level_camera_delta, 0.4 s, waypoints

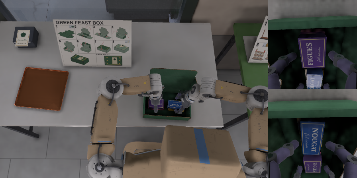R 247 1233 359, -27 96 3, -13 0 -99, 56, tips 0 -37 146, 0 36 146. L 134 1236 366, 14 99 -1, 6 0 100, 67, tips 0 42 146, 0 -42 147. Base. Camera 1297, 1 94 34, 100 -1 0

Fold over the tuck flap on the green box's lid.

R530420463500497496501t500499500i500500500 L466418468500500496501t500501500i500499500 B500500500
